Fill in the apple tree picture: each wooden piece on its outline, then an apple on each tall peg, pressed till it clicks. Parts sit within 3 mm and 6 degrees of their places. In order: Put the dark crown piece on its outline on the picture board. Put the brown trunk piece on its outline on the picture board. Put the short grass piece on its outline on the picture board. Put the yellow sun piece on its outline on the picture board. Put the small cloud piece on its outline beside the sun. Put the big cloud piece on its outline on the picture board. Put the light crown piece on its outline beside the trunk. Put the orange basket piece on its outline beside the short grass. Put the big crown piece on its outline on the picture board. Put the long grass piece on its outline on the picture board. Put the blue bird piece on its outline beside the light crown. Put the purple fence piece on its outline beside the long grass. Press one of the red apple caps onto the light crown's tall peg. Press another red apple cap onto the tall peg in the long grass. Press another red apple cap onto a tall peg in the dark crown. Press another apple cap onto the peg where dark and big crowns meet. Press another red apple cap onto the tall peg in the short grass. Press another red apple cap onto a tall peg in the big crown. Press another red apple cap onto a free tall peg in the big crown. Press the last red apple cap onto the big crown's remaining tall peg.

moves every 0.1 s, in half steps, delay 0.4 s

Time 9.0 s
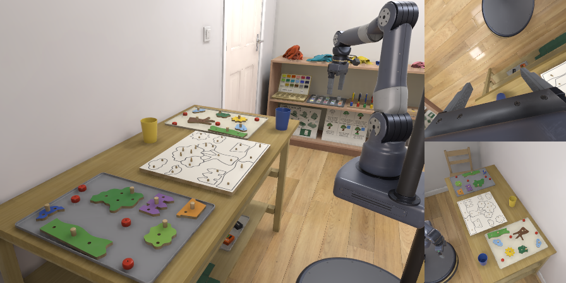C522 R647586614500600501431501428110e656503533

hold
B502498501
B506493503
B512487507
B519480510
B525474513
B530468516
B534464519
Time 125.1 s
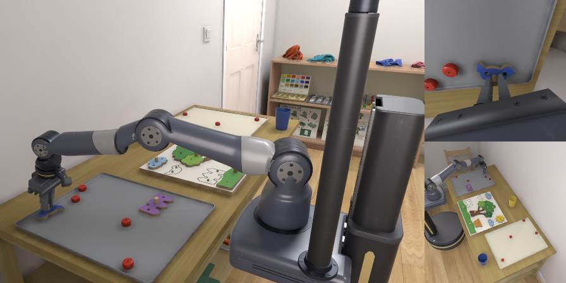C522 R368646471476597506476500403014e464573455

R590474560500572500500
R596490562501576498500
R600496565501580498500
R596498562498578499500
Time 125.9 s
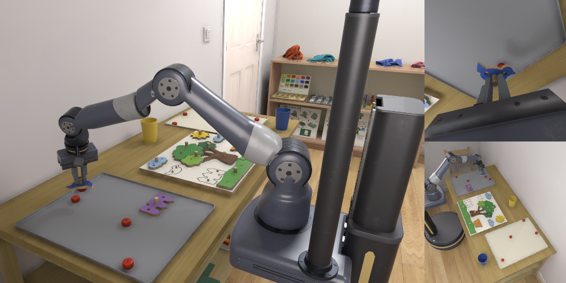C522 R394632488486597521417500444014e478542458

R596498562500578500500
R598498563500580500500
R596498562500578500500
R598498563500580500500
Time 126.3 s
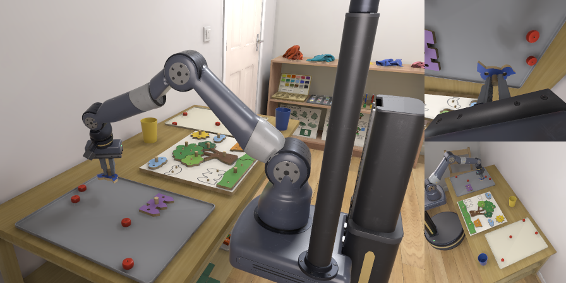C522 R414632502500597524400500500014e485534464

R597498565501580498500
R595498564501578498500
R593500560500576500500
R584504555500568500500
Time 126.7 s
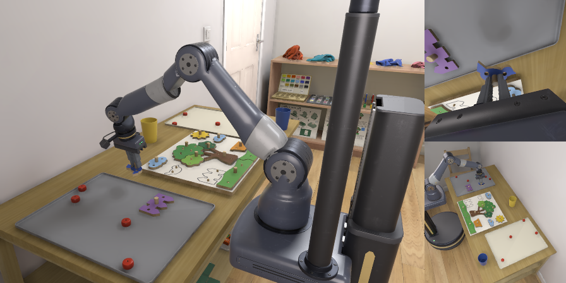C522 R435632516513597520417499556014e492530472

R573514546500558500500
R547530530501538498500
R524542514501518498500
R509534505500506500500
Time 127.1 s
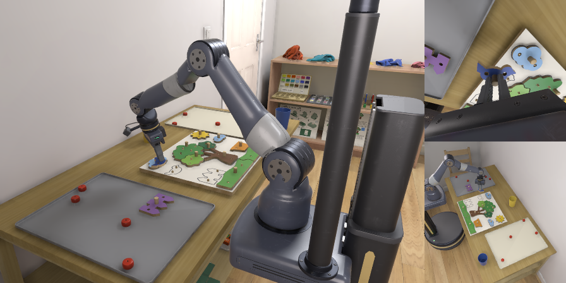C522 R456632530522597509463499593014e500529481

R504520501
R501508498502500501500
hold
hold
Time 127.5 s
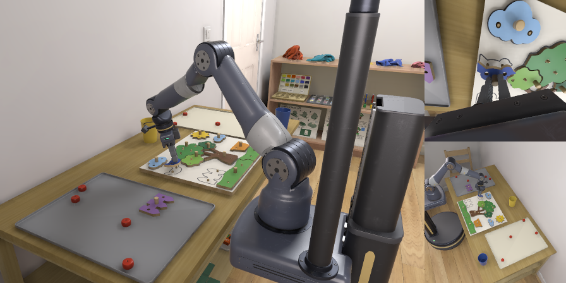C522 R467638537524597502493499600014e503532488

hold
hold
hold
R500498497
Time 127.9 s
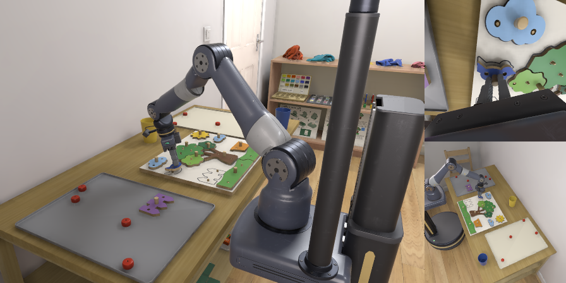C522 R467641537524597502494499600014e502533489

hold
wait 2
R500500500
R500504500
R501506498
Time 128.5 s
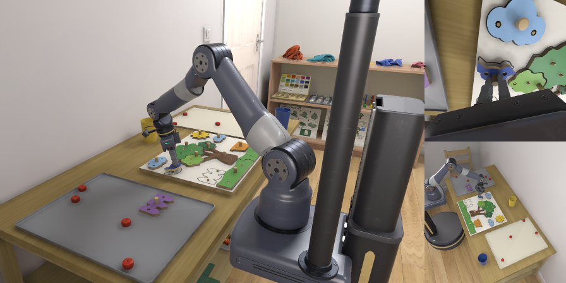C522 R467641537524597502494499600014e502533489

R501508498
R501510498
R503510500
R503510500
R501508498
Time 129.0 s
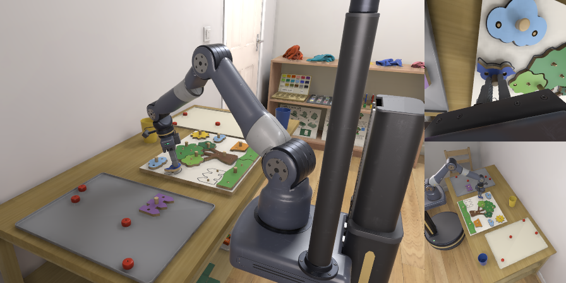C522 R467642537524597502494499600014e502533489

hold
R501500498
hold
hold
